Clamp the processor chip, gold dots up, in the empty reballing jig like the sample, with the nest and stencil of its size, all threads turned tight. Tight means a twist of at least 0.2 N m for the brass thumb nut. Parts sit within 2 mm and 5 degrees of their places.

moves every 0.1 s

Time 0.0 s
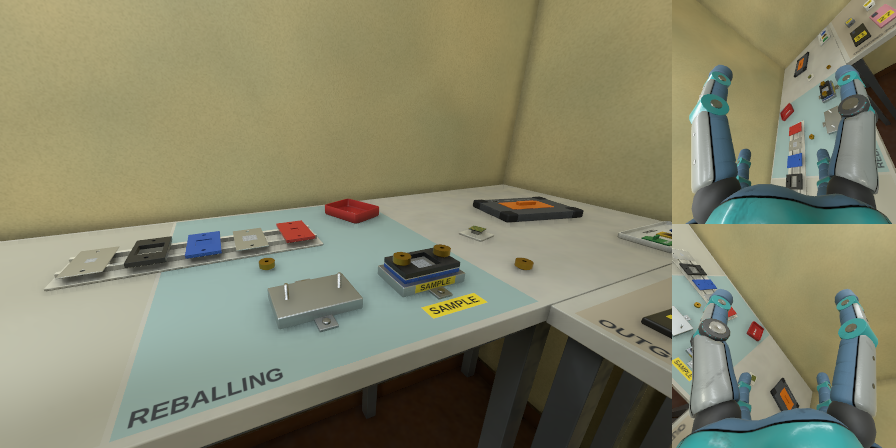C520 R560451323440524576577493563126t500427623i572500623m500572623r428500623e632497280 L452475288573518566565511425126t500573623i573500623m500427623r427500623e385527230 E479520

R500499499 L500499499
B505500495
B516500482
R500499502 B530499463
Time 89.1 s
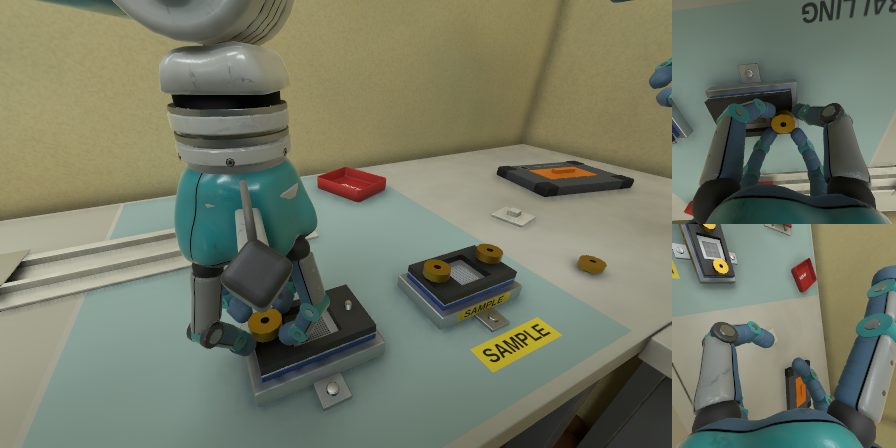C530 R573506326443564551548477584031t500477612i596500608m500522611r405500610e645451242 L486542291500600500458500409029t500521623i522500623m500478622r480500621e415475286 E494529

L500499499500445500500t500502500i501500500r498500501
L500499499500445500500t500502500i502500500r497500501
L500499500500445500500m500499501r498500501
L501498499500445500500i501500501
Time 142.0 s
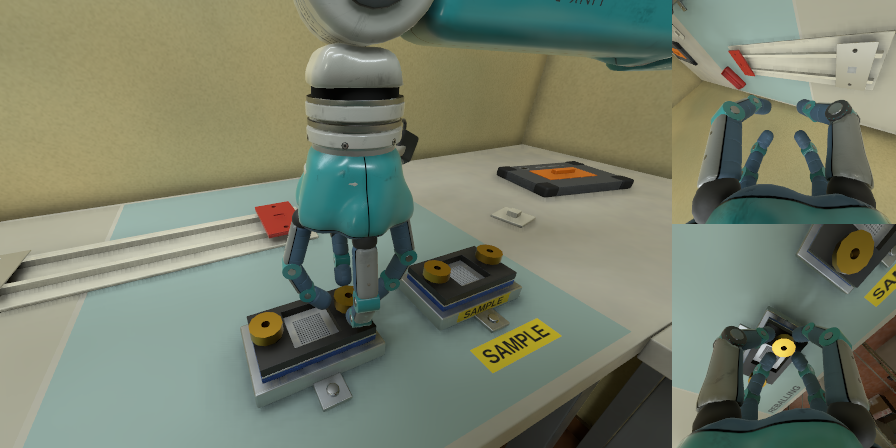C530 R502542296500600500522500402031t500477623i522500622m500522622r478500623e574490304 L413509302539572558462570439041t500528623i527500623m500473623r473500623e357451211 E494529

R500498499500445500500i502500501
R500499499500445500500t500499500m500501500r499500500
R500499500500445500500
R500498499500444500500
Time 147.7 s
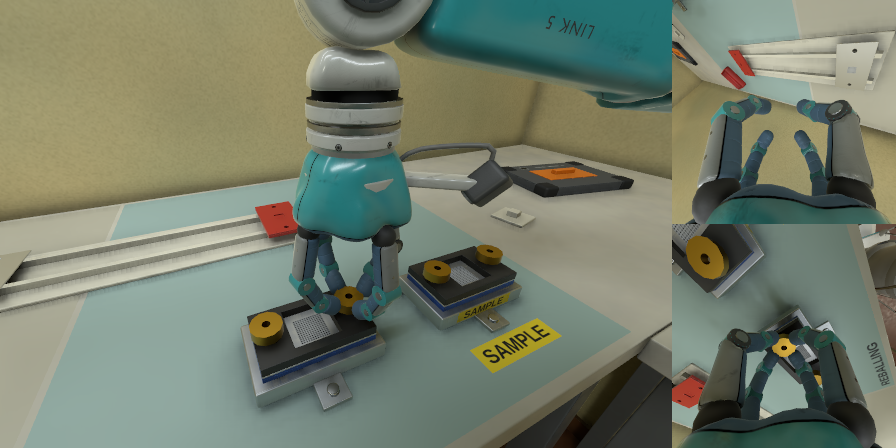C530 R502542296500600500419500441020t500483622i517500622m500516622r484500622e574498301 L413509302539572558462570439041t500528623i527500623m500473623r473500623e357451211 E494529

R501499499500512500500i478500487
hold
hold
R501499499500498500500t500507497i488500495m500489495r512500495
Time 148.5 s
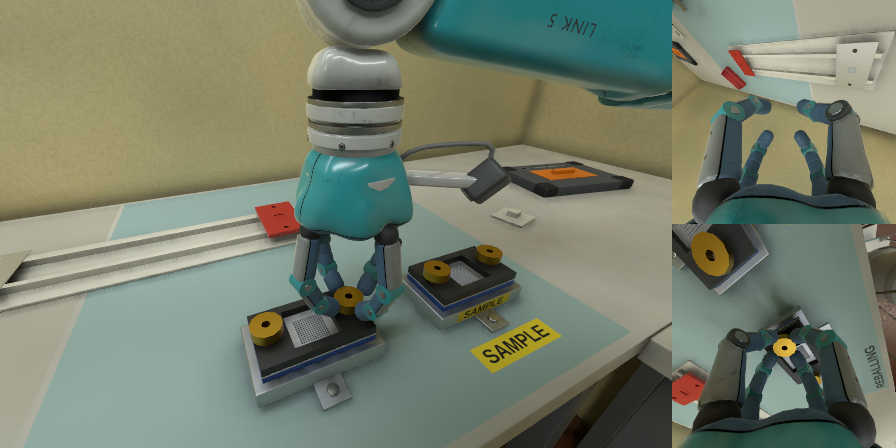C530 R502542297500600500422500438023t500482622i519500623m500519623r482500623e574497302 L413509302539572558462570439041t500528623i527500623m500473623r473500623e357451211 E494529

R500498499500446500500
R500499499500445500500t500499500
R500498499500444500500i502500500m500501500r498500500
R500499499501444500500t500498501i502500501m500502501r498500501
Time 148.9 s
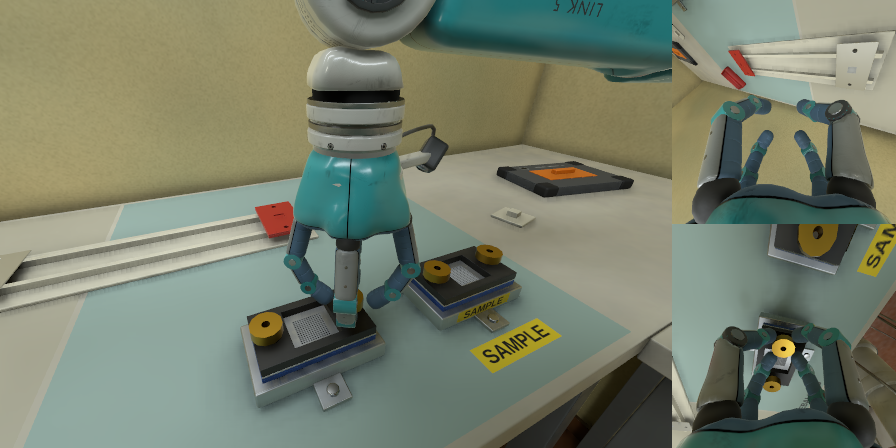C530 R502542296500600500502500400028t500479622i521500622m500521622r479500622e575491303 L413509302539572558462570439041t500528623i527500623m500473623r473500623e357451211 E494529

R499498499501444500500i502500501m500502501r498500501
R500499499500445500500t500498501i502500501m500502501r498500501
R500498500500445500500
R500499500500444500500
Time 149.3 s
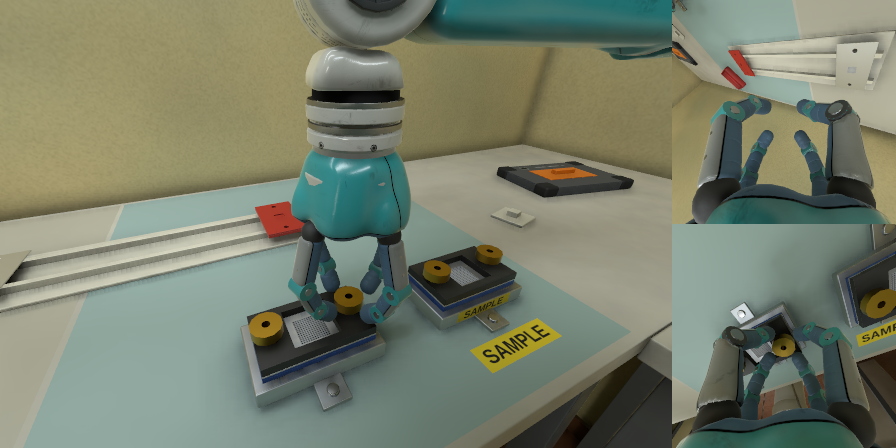C530 R502542296500600500575500434032t500477623i523500623m500523623r477500623e574487304 L413509302539572558462570439041t500528623i527500623m500473623r473500623e357451211 E494529

R500498499500445500500t500499500
R500499499500445500500
R500498500500445500500
R500499500500444500500
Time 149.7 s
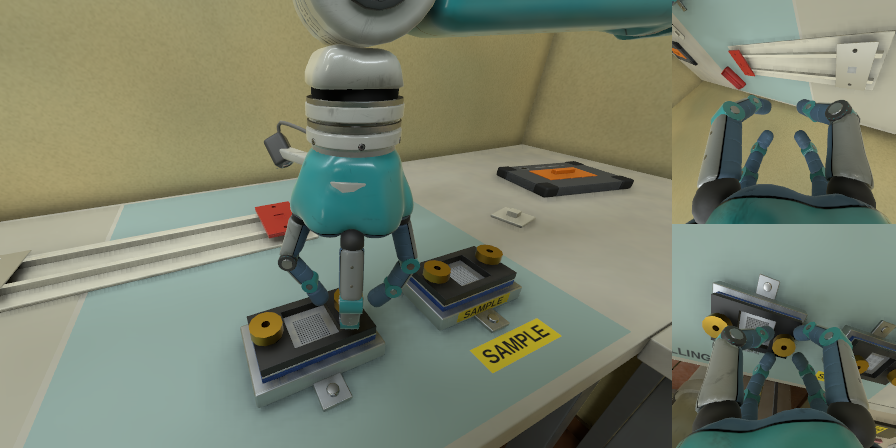C530 R502542296500600500599500511033t500476623i523500623m500523623r477500623e574483305 L413509302539572558462570439041t500528623i527500623m500473623r473500623e357451211 E494529

R500499499500444500500
R500498499501445500500
R500498499501445500500
R500499500500445500500
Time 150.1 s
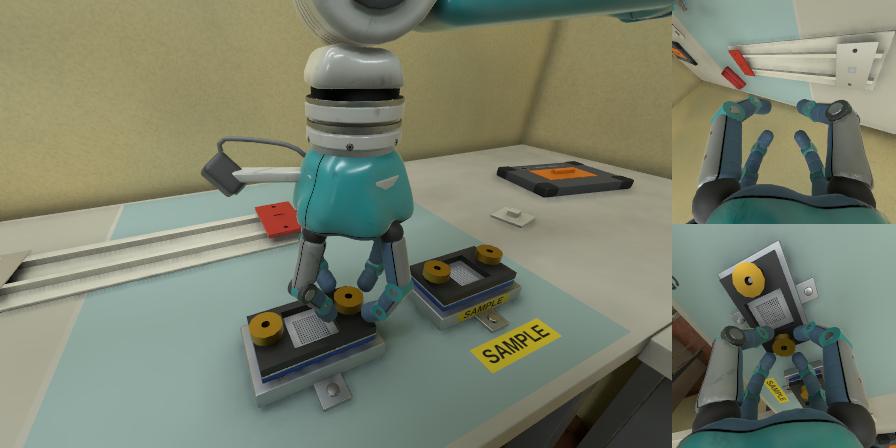C530 R502542296500600500559500581033t500476623i523500623m500523623r477500623e574480305 L413509302539572558462570439041t500528623i527500623m500473623r473500623e357451211 E494529

R501499500500444500500
R501499499500444500500
R500498499500444500500
R499498499500445500500
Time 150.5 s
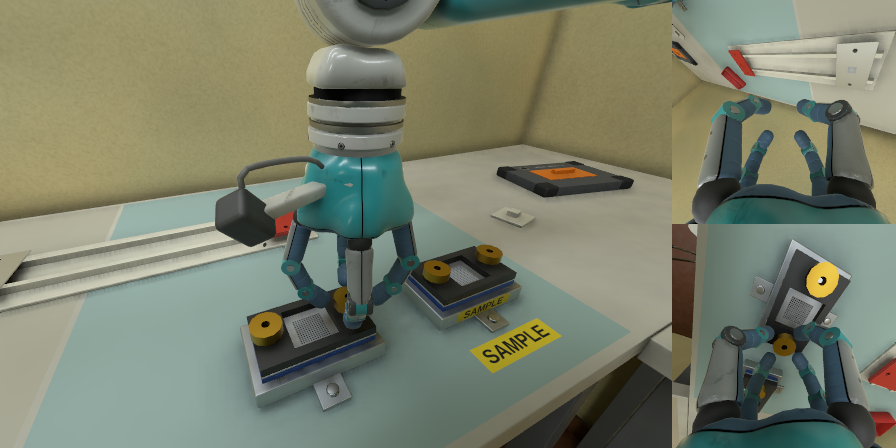C530 R502542296500600500489500599033t500476623i523500623m500523623r477500623e574477306 L413509302539572558462570439041t500528623i527500623m500473623r473500623e357451211 E494529

R500499500501445500500
R500499499501445500500
R500499499500444499500
R500499499500444499500
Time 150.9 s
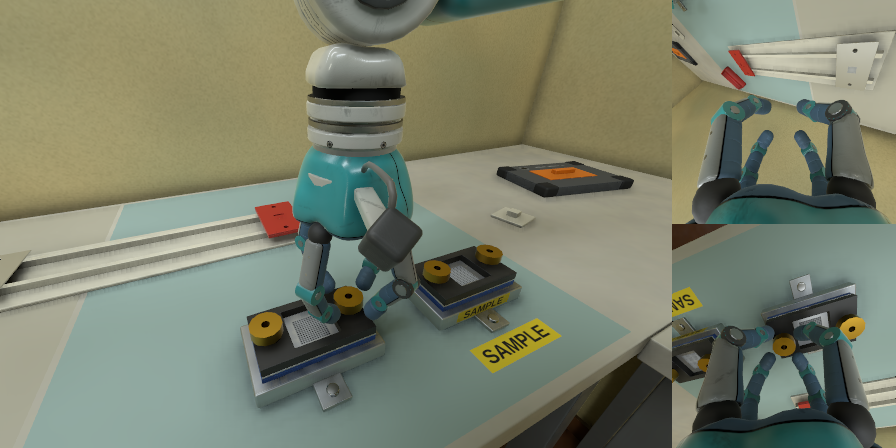C530 R502542296500600500413500550033t500476623i523500623m500523623r477500623e573475306 L413509302539572558462570439041t500528623i527500623m500473623r473500623e357451211 E494529

R500498500500449500500
R500498500500468500500
R500499499500488500500
hold
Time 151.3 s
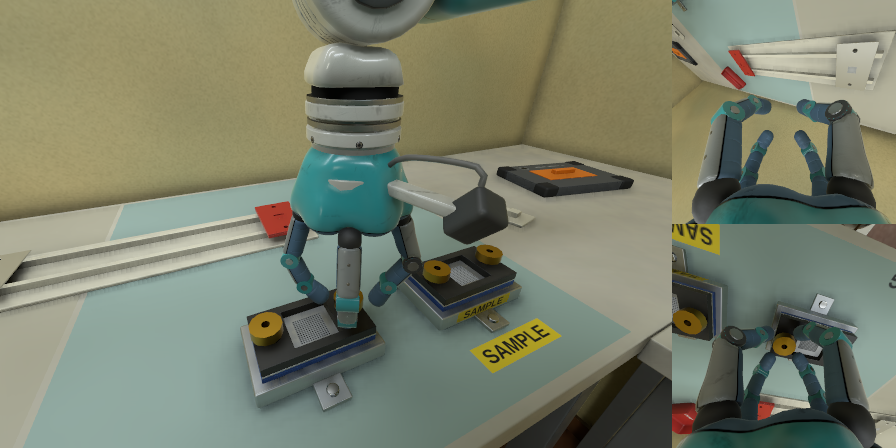C530 R502542296500600499400500503033t500476623i523500623m500523623r477500623e573474306 L413509302539572558462570439041t500528623i527500623m500473623r473500623e357451211 E494529

hold
R500499500500502500500t500504500i496500500m500497500r504500500
R500499500500503500500t500505500i495500500m500496500r505500500
R500498499500505500500i495500500m500496500r505500500
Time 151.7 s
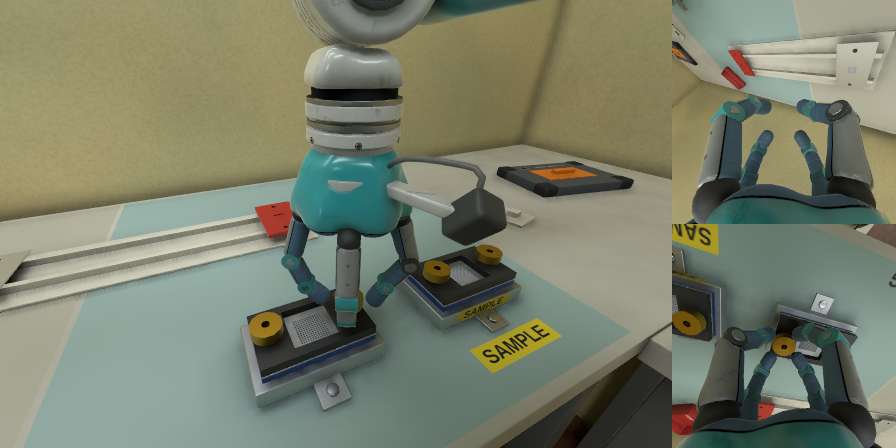C530 R502543297500600499400500505029t500479623i521500623m500521623r479500623e573474306 L413509302539572558462570439041t500528623i527500623m500473623r473500623e357451211 E494529

R500498499501509500500t500504500i495500500m500496500r505500500
R500499499501522500500t500503499i494500498m500495498r506500498
R500499499500536500500t500509496i486500493m500487494r514500493
R500499499499547500500t500514492i479500488m500481489r520500488
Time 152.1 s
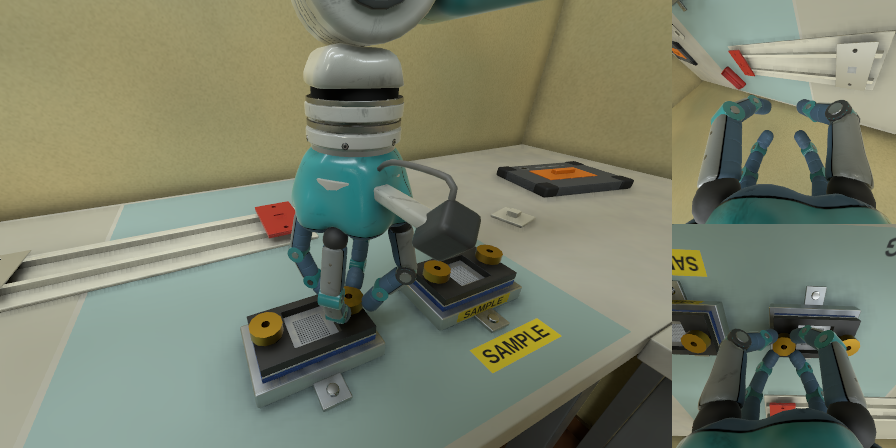C530 R502542296500600500407500536022t500482623i518500623m500517622r483500623e573475306 L413509302539572558462570439041t500528623i527500623m500473623r473500623e357451211 E494529

R500499499500553501500t500511494i484500491m500486492r516500491
R500498499500555501500t500510495m500487493r515500492
R500498499500556500500i485500492
R500498500500556500500
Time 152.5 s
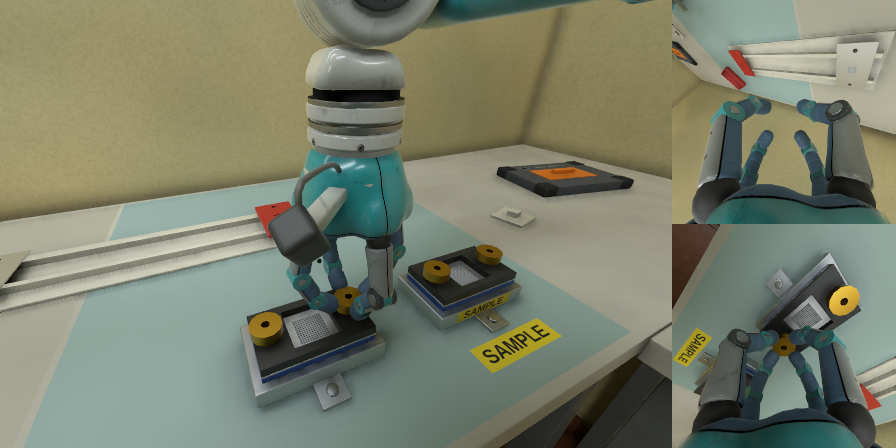C530 R502543296500600500462500593021t500483622i517500622m500517622r483500622e573477306 L413509302539572558462570439041t500528623i527500623m500473623r473500623e357451211 E494529

R500498499500556500500
R500498499500555500500
R500498500500555500500
R500498500500556501500
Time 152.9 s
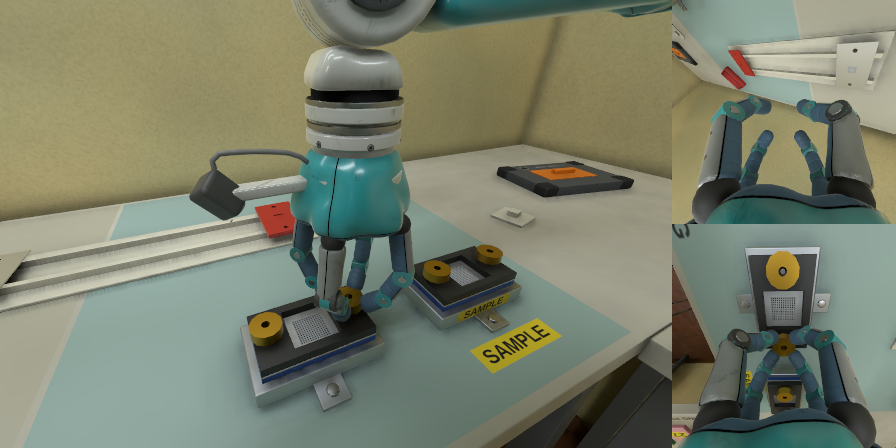C530 R502543296500600500533500594021t500483622i517500622m500517622r483500622e574480305 L413509302539572558462570439041t500528623i527500623m500473623r473500623e357451211 E494529

R500498499500556501500
R500498500500556500500
R500498500500556500500
R500498500500556500500
